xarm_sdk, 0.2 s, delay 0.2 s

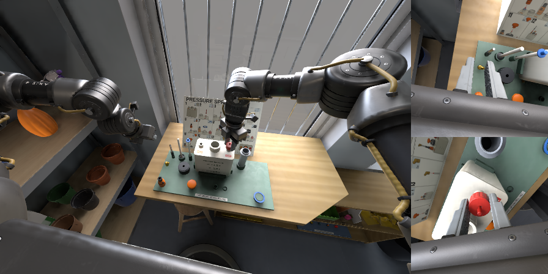R 546 -19 201, 0 0 -100, -74 -67 0, 31. L 503 319 236, 52 0 -85, -1 -100 0, 19. Base. Camera 128 14 687, 67 12 -73, 18 -98 0
right.set_servo_cartesian([545.9, -18.6, 200.5, 180.0, -0.2, -47.9])
right.set_gripper_position(240)
left.set_servo_cartesian([502.9, 319.2, 235.8, -179.8, -31.3, -0.5])
left.set_gripper_position(143)
base.move(0.0, 0.0, 0.0)

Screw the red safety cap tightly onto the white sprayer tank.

right.set_servo_cartesian([546.1, -17.5, 199.2, 180.2, 0.0, -99.6])
right.set_gripper_position(3)
left.set_servo_cartesian([503.1, 319.5, 235.5, -179.8, -31.3, -0.5])
